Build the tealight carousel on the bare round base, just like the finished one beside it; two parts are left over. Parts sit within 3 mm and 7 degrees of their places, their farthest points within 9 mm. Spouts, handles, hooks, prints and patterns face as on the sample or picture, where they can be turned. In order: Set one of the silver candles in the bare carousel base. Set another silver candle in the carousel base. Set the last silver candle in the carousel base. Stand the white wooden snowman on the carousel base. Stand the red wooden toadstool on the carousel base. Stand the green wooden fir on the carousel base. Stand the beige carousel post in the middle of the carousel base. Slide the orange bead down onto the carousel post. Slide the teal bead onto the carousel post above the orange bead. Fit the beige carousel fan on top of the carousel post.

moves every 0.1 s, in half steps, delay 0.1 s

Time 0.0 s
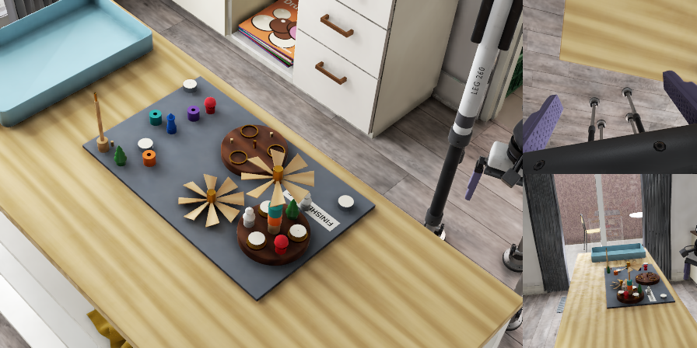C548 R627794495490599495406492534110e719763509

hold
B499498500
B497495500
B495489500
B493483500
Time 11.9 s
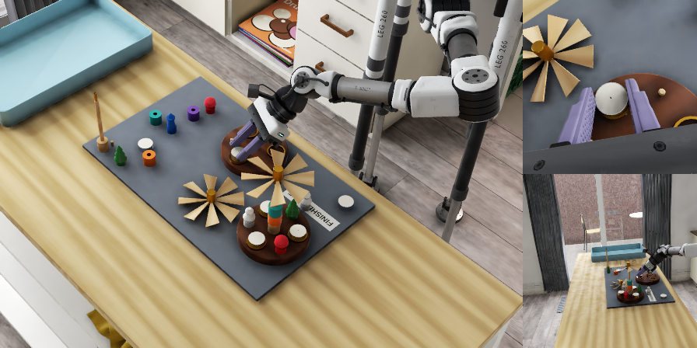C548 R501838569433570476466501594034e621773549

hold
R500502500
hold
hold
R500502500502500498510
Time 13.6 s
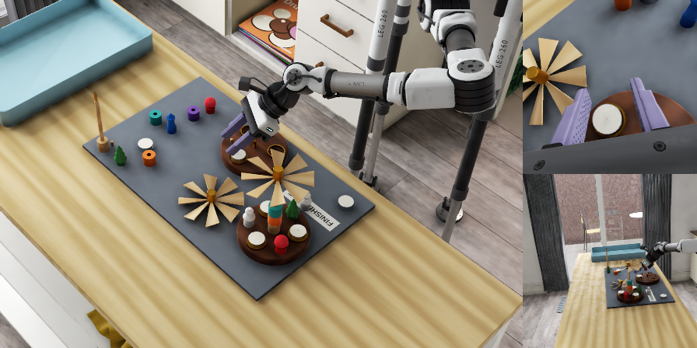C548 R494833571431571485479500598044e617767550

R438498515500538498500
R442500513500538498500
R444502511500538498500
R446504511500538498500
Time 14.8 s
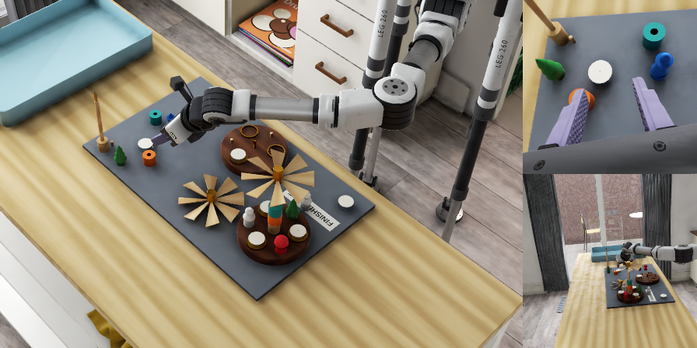C548 R457834580445574539557500582049e580788558

R468502506500514500500
R484500500
hold
R500500498
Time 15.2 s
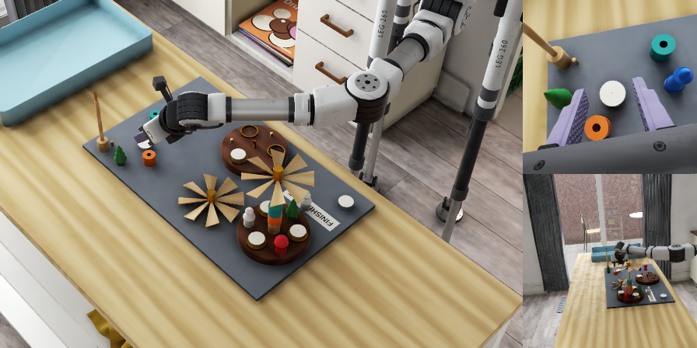C548 R449835581450574545567500574049e569791565

hold
R500500500
R498508502
R494518504
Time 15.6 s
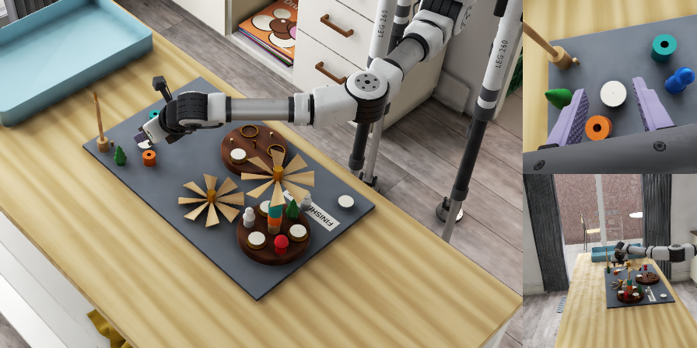C548 R449835581450574545567500574049e569791565

R492530506
R492536508
R492534508
R492526506
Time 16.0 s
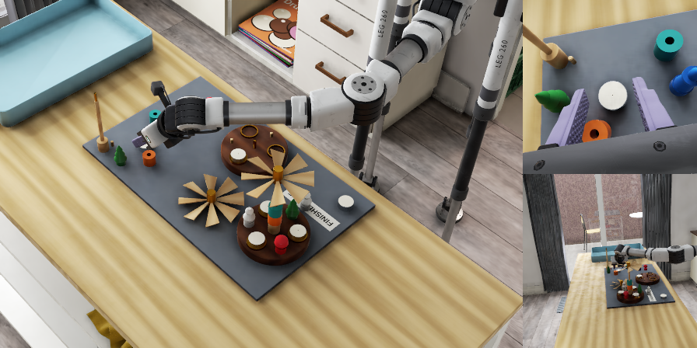C548 R448840582450574545567500574049e568794566

R496518504
R498510502
R500504500
hold
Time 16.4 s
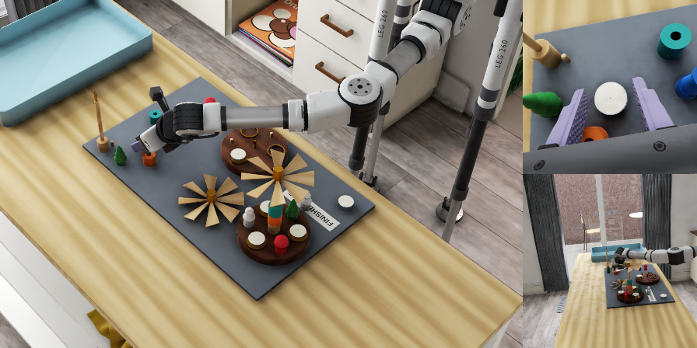C548 R447844583450574545567500575049e566796567

R500500500500500500483
hold
hold
hold
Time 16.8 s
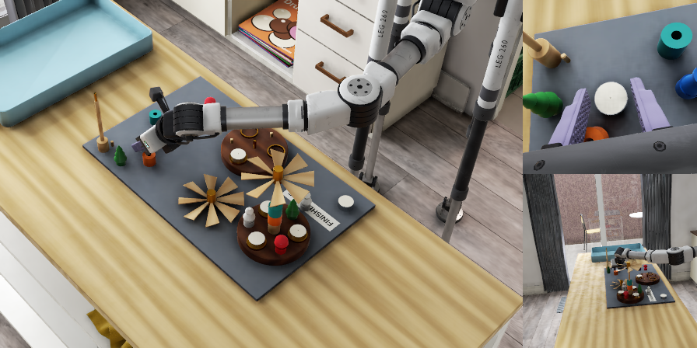C548 R447845583450574545567500575038e566796567

R500500500500500500496
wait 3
R500486500
R502470500
R510444500500492500500
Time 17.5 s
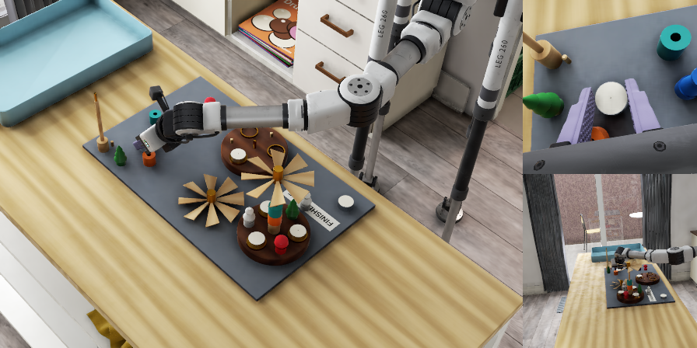C548 R447843583450574545567500575034e566795567

R526428502500484500500
R552430505500476500500
R576448511500470500500e595426447
R592470513500466500500e607420452
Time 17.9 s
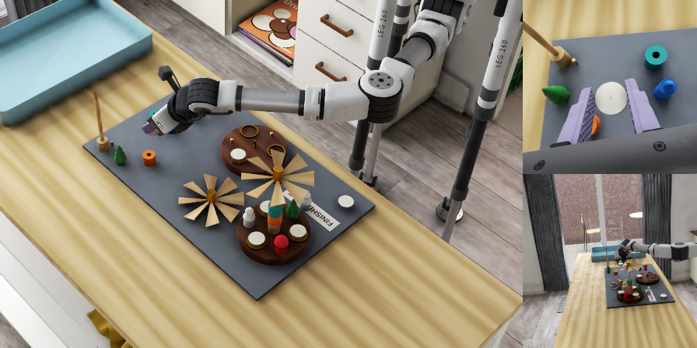C548 R454830584444574537556501583034e575786560

R596486515502466500500e598414469
R594496515502466500500e588408485
R594502515502464498500e576406499
R596506515502464498500e574438499
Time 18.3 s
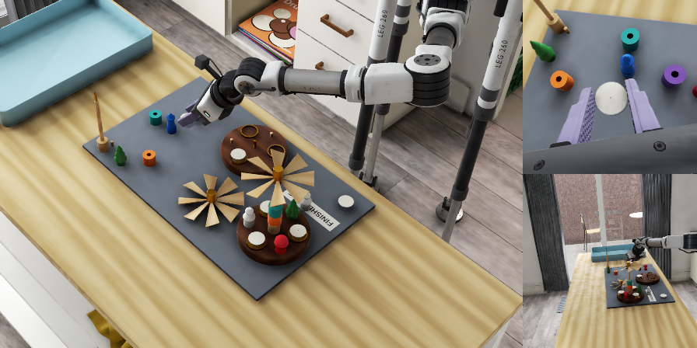C548 R474827587436574522533501594034e596768553

R598508517502464498500e580484489
R600510515502466500500e578502489
R598516513500468500500e572506491
R584524513500474500500e560516491
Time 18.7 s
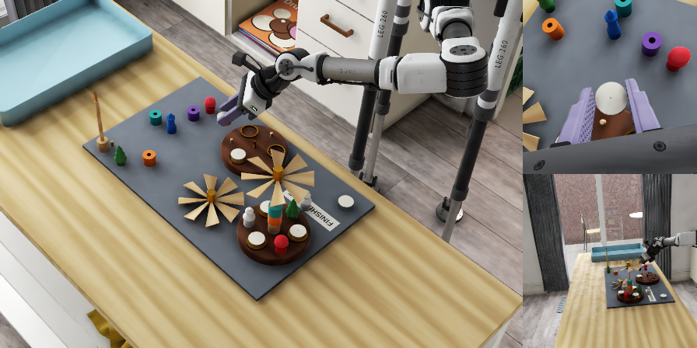C548 R495829589433574506509500600034e613760552

R564532511500480500500e540528491
R538532505500488498500
R518526502500494498500
R504514500
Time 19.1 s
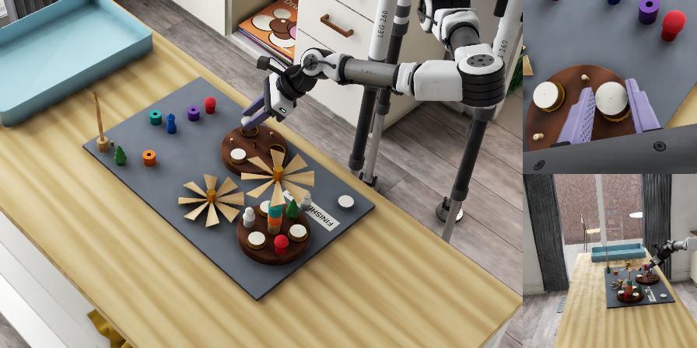C548 R507835591433574497497500600034e622765550

R500506500500498500500
hold
hold
R500502500
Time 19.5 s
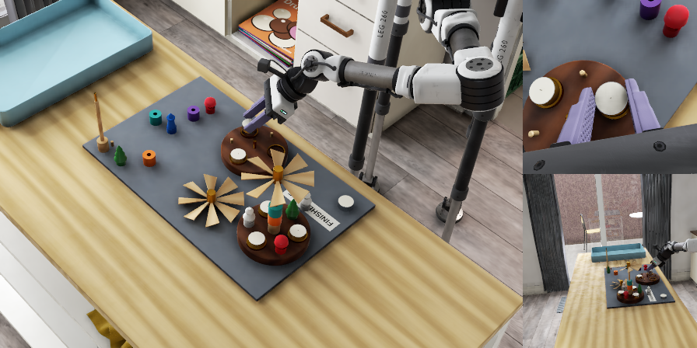C548 R507836591433574496495500600034e622767550

R500508500
R500512498
R500512498
R500512500
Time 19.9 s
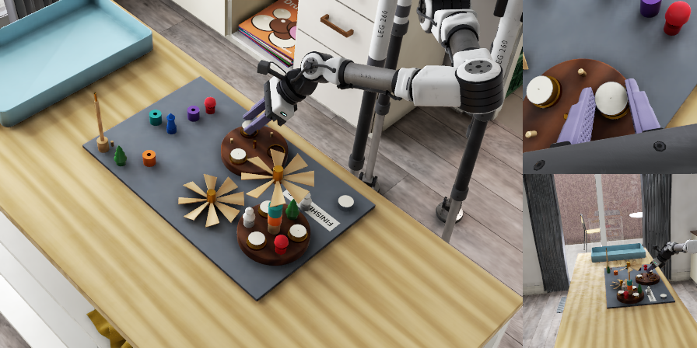C548 R507838591433574496495501600034e622768550

R500510500
R500506500
hold
hold
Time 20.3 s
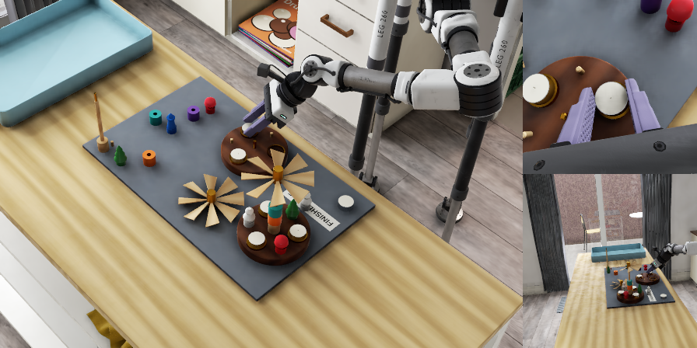C548 R507839591433574496495500600034e622770549

R500500500500500500510
hold
hold
hold
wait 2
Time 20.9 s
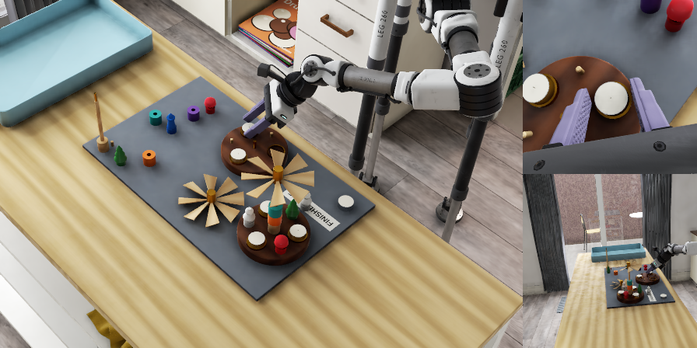C548 R507840591433574496495500600044e622770549

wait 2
R510492500
R522480498500498500500
R546472483500490498500e550470507
R566472465502482496505e572464513
R579478445502474496500e584464521
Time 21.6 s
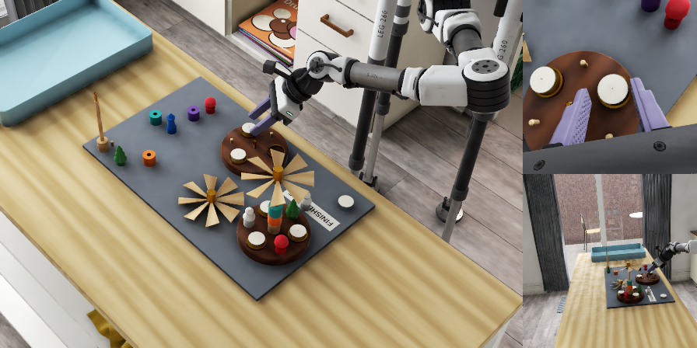C548 R512836590433574495492500600044e627767550

R581488433502468494500
R577498429502466492500
R571502427502464492500
R569504429502464494500e556486523
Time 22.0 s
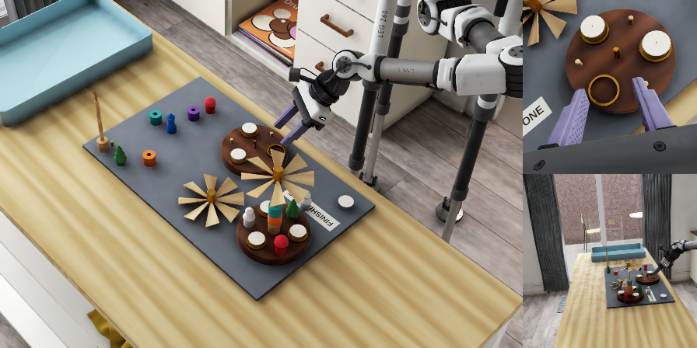C548 R528833577439577482471500596049e644761554

R567504431502464494500e550484523
R567504431502464494500e548490523
R569506431504464494500e556522519
R573506427504464494500e560530519
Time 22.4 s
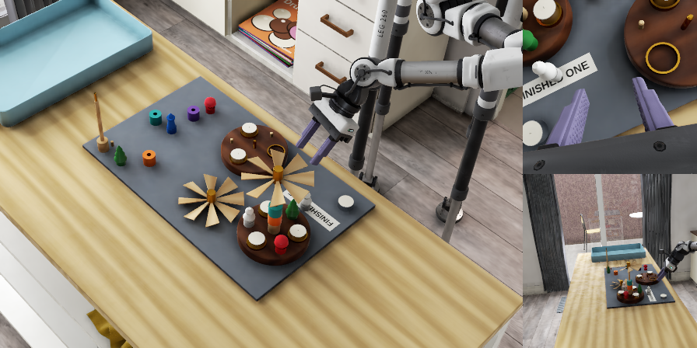C548 R542834562449580469448500585049e656759559

R575506425504466494500
R569504431504472494500
R557504443504478496500
R539502461502488498500
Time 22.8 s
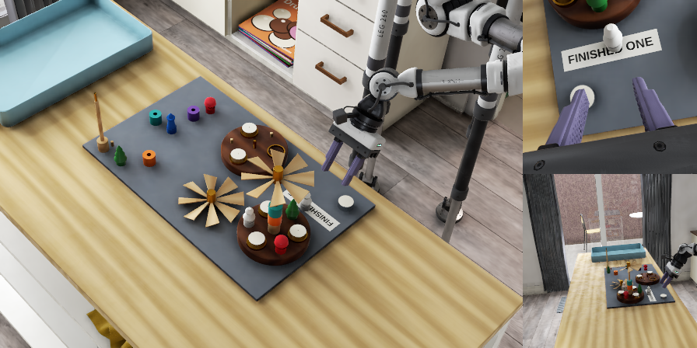C548 R557835547461583460429500570049e668762564

R526502476500494498500
R512500488
R502500496500498500500
hold
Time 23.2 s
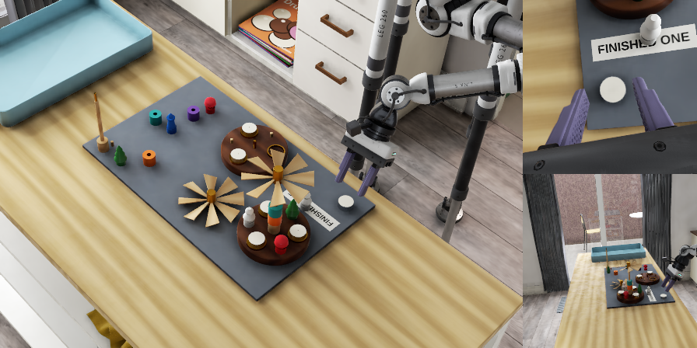C548 R564835541464584459425500566049e672762567

hold
R498508498
R496520496
R492530494
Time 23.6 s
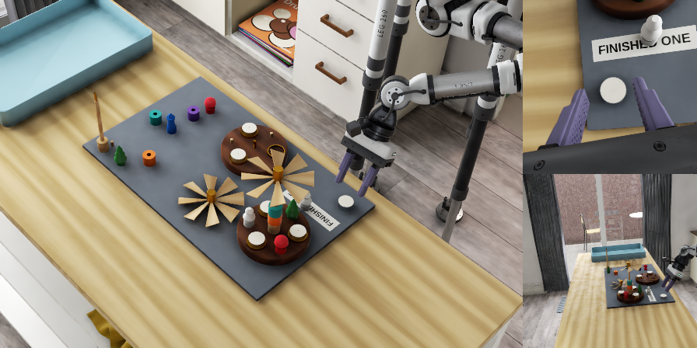C548 R563836541464584459424500565049e672763567

R492536492
R494534492
R496528494e494512492
R496518496
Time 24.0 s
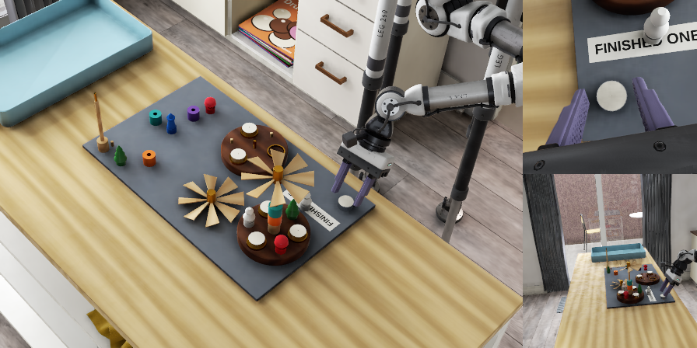C548 R562843539464584459424500565049e670768564

R498510496
hold
R500502500
R500502500500500500483
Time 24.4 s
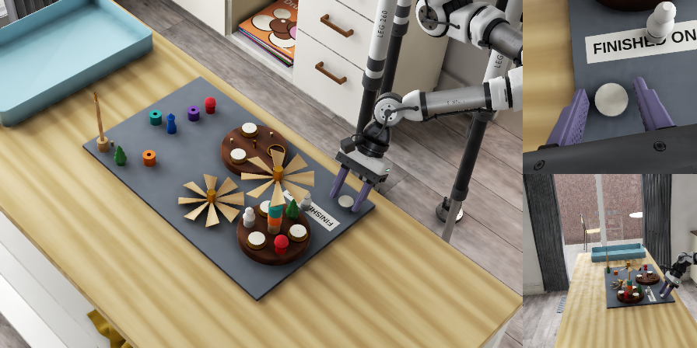C548 R561845538464584459424500565049e669769563

hold
R500500500
hold
hold
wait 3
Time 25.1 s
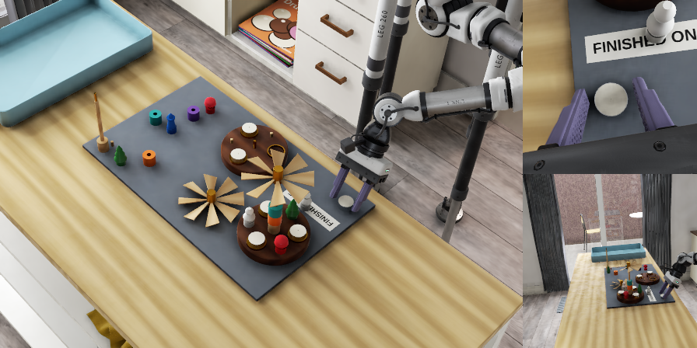C548 R561845538464584459424500565049e669769563

hold
R500500500500500500496
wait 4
R500486500
R496470502
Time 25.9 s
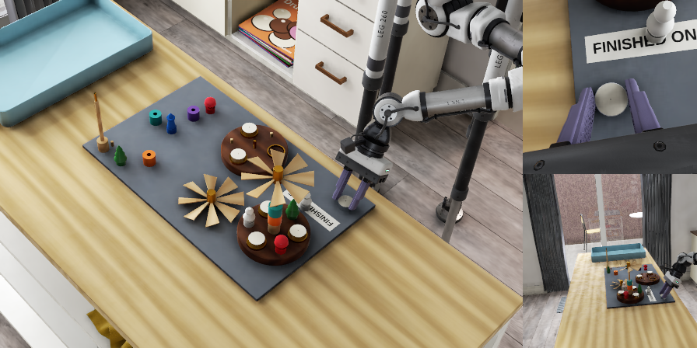C548 R561845538464584459424500565034e669769563

R482452516500502500500
R462446535500504500500
R441456553500506500500
R425474567500506500500e423482465
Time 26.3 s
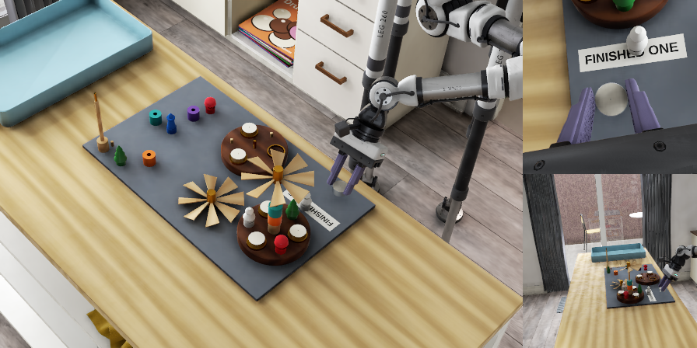C548 R556836543464584459426500567034e666764563

R417488573500506500500e405488461
R415496575500508500500
R415502577500508500500
R417504575500506500500
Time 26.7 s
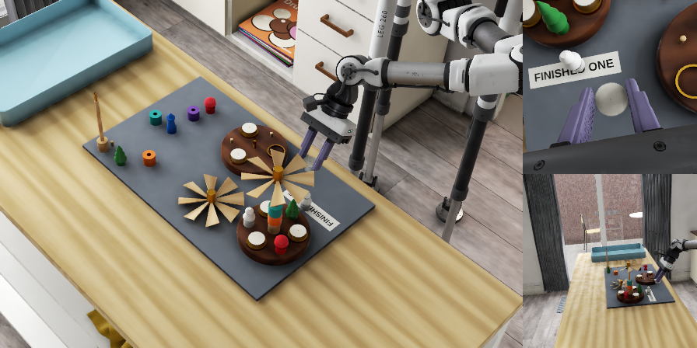C548 R539833559462584461429500570034e648761555

R427508567500506500500
R439510555
R461512537
R476514522500502502500e462504499
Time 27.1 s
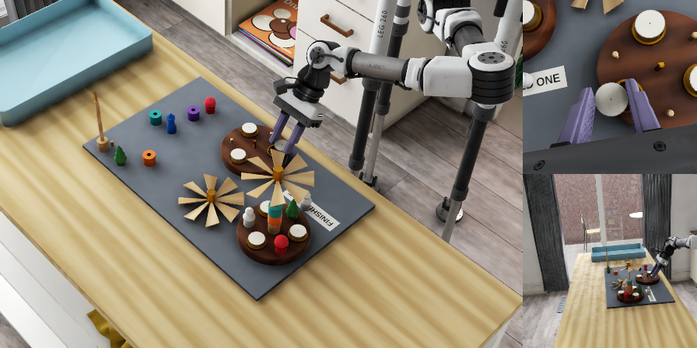C548 R525835572461584462431500573034e627763551

hold
hold
hold
R500500500
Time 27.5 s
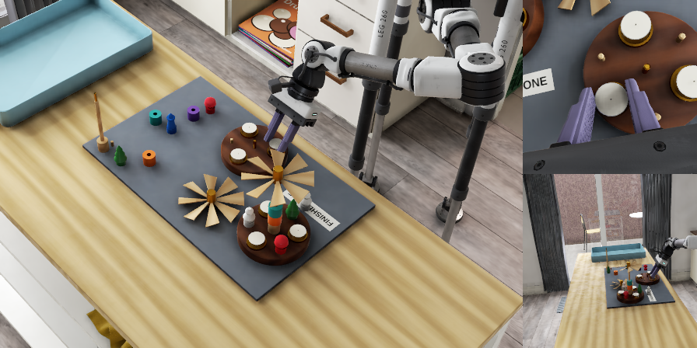C548 R523837574460584463432500573034e622764551

hold
R500504500500500498500
R500508498
R500512498
R500512500
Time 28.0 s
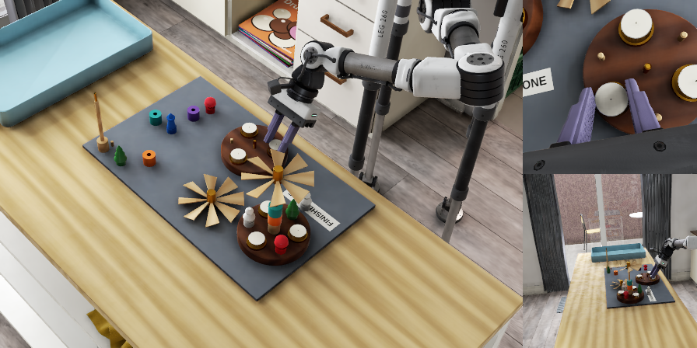C548 R523838573461584463432500573034e621764550

R500512502
R500510502
R500506500
hold
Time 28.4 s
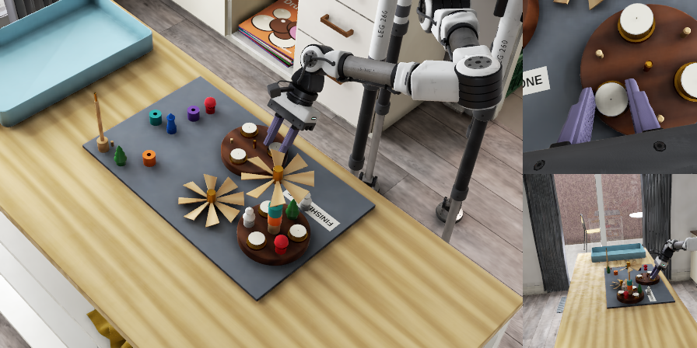C548 R523840574460584463432500573034e621766550

R500502500
hold
R500502500500500500510
hold
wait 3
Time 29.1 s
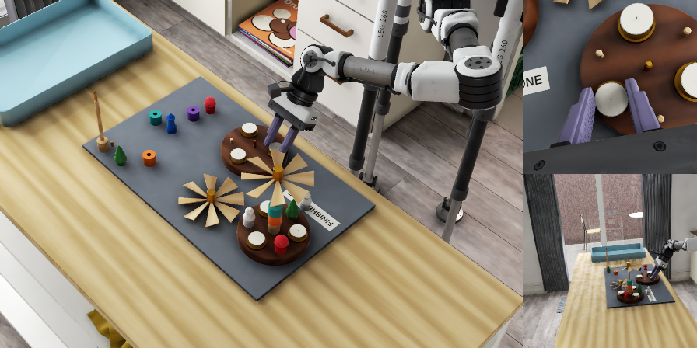C548 R523840573460584463432500573041e621766550

hold
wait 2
R502488502
R508474502
R518466486498498502500
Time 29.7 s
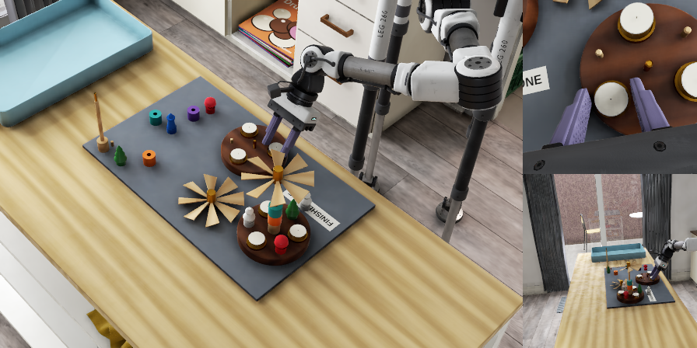C548 R523839574460584463432500573044e621766550

R527466462496494504496
R537472433494492506500
R545480413492490508500
R551488401490488510500
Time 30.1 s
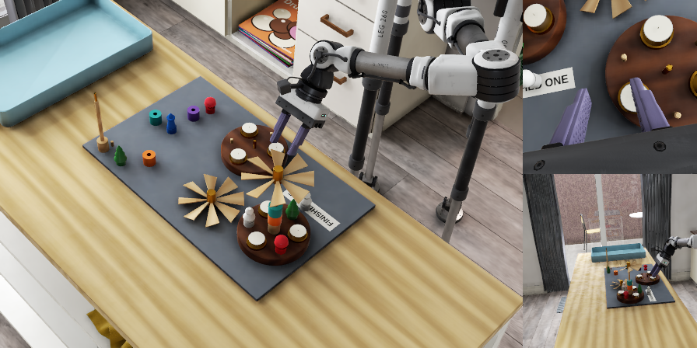C548 R528833566459582459429500571044e631762552

R549494401488488510500e580504517
R543500411490490508500e564504517
R535504427492492504500
R523510452496494504500
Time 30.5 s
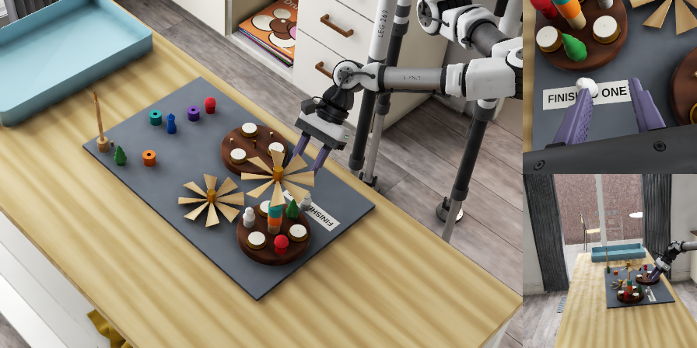C548 R538831547458576451424500565040e648763555

R514512474
R506508490
hold
hold
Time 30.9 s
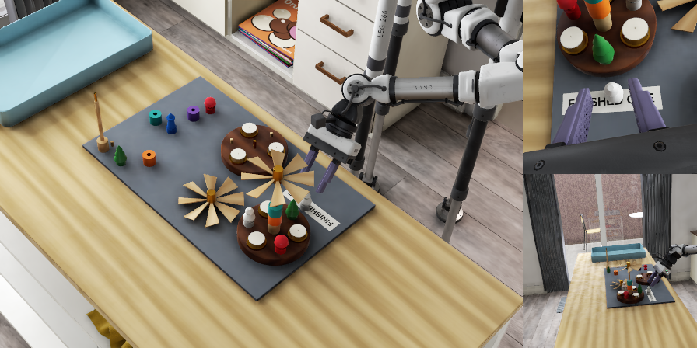C548 R541833539458574448422500563040e653765556

R500500500
R500502500
R498510498
R494522494
R492534490
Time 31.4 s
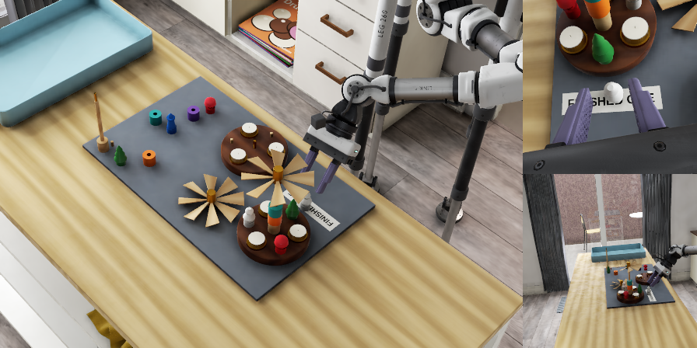C548 R541833540458574448422500563040e652766556

R492542490
R494540492498500500500e488526490
R494532494e490516492
R496520496
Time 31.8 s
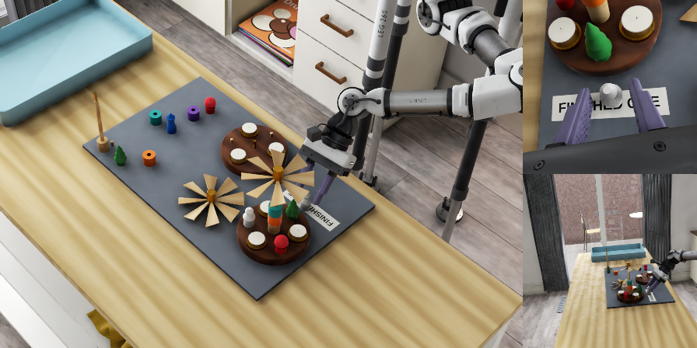C548 R540841537458574448422500563040e650772554

R498512496
R500506498
hold
hold
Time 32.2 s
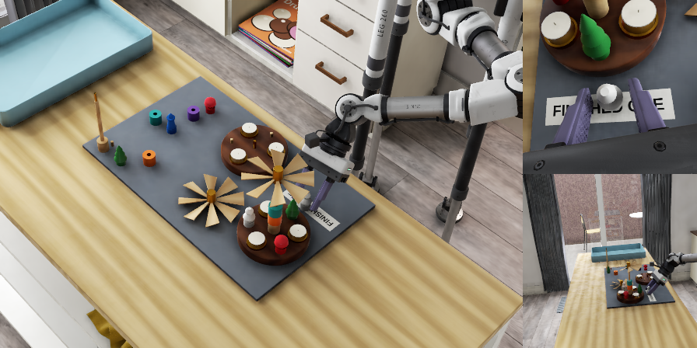C548 R539845537458574448422500563040e649773553

R500498500500500500481
hold
hold
hold
hold
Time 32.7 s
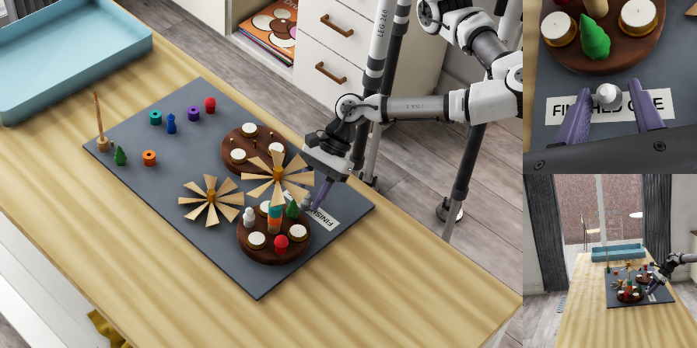C548 R539845537458574448422500563033e649773553

hold
hold
R500500500500500500494
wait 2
R500488500
R496474502
R482464518
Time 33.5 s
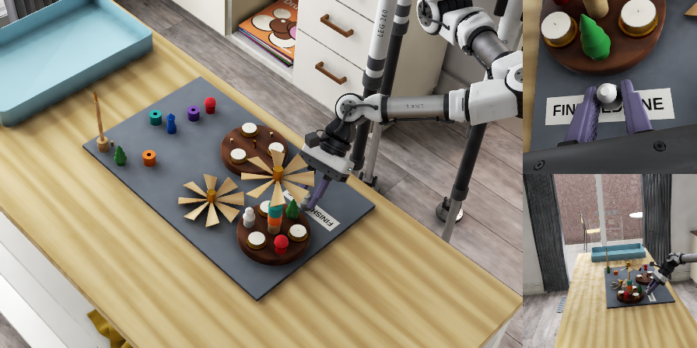C548 R539844537458574448422500563025e649773553

R465462539500502500500
R445464559500504500500e438478489
R431470571500504500500e416478487
R425476577500506500500
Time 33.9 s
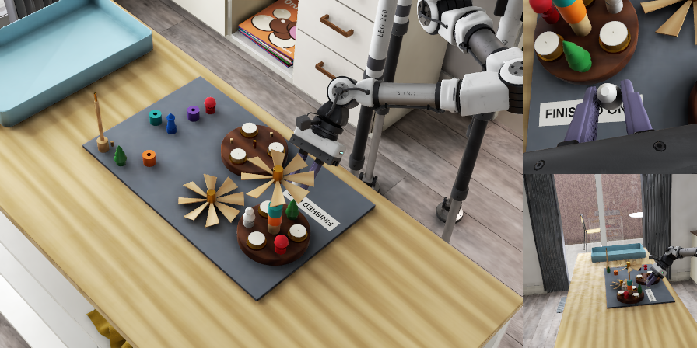C548 R532836544457574448423500564025e642769552

R423478579502506500500
R423480579502508500500
R423482579500508500500
R425486579500506500500e398492507
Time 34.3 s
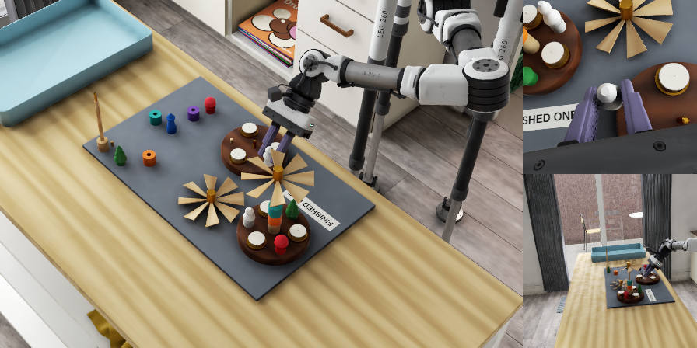C548 R519832558455574450426500567025e622767550

R427492579500506500500
R435504569
R447516555500504500500
R466522534
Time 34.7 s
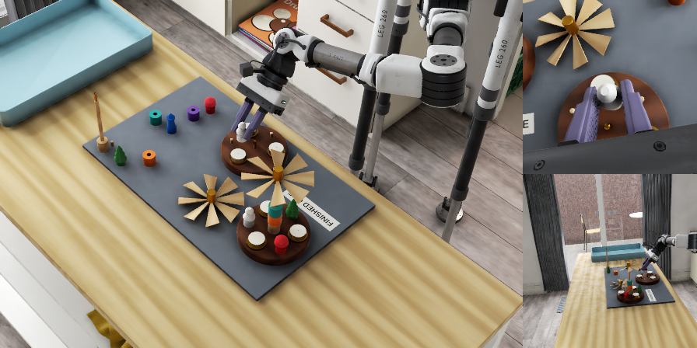C548 R502830576453574452429500570025e601767552

R486522516
R498514504
hold
hold
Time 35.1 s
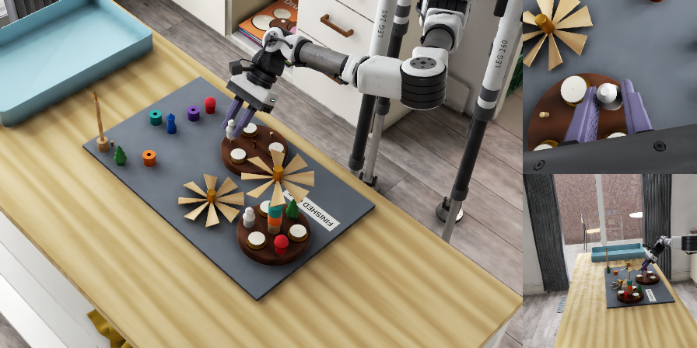C548 R497834581453574453430500571025e594770553

R500500500
hold
R500504500
R500508500
R500512500
R500516500
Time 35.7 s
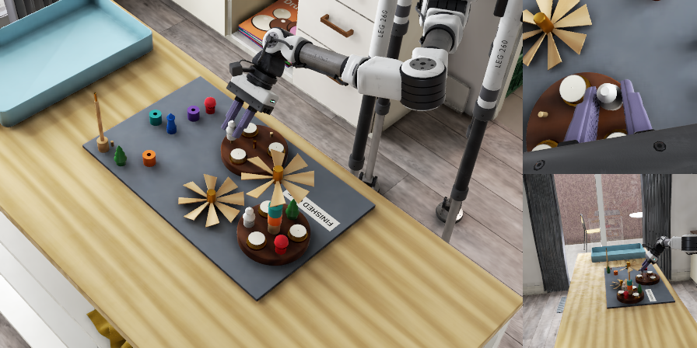C548 R497835581453574453430500571025e594771553

R500520500
R500520500
hold
R500504500
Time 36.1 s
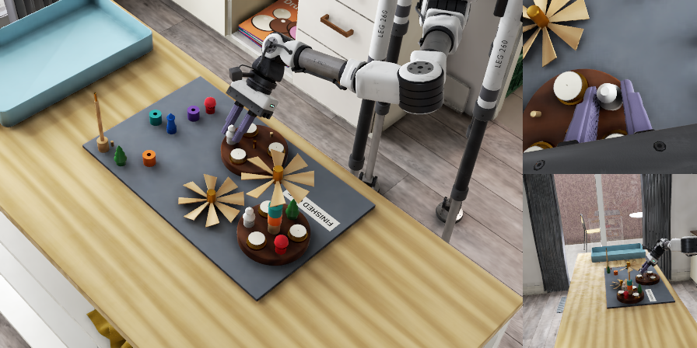C548 R497838581453574453430500571025e594773553

hold
hold
R500500500500500500511
hold
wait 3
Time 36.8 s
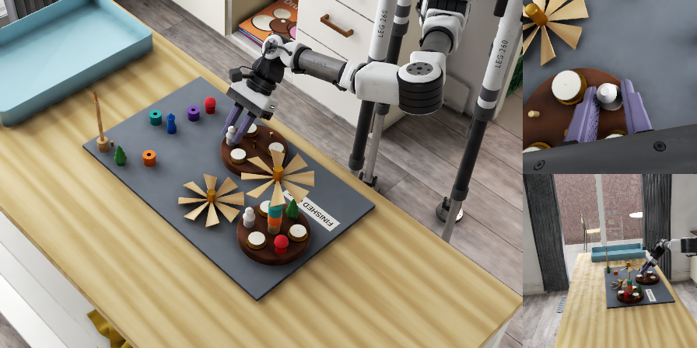C548 R497839581453574453430500571027e594773553

hold
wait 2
R506492506
R514482516500502500500
R523470536500512500500
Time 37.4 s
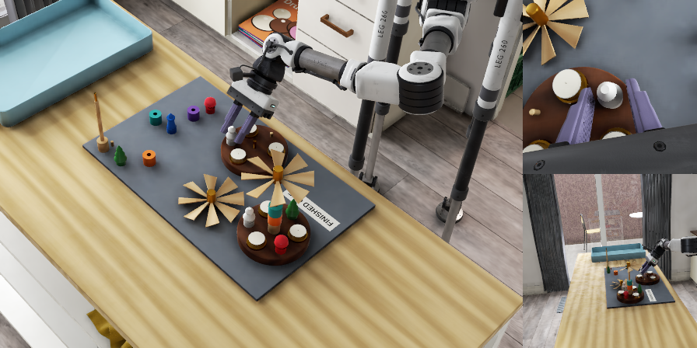C548 R498838582452574453430500571036e594773553

R529464556500522500508e520472500
R527474570500530500500e518474500
R517490574500534500500e510484500
R495502570500536500500
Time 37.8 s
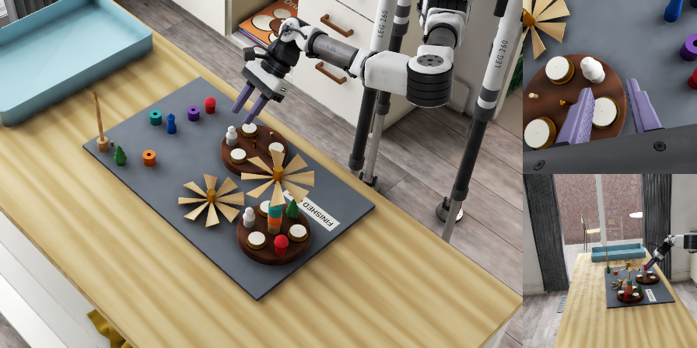C548 R504832594445574461443500582042e597768553

R475504566500536500500
R457504561500536500500
R445506553500536500500
R441506545502532500500
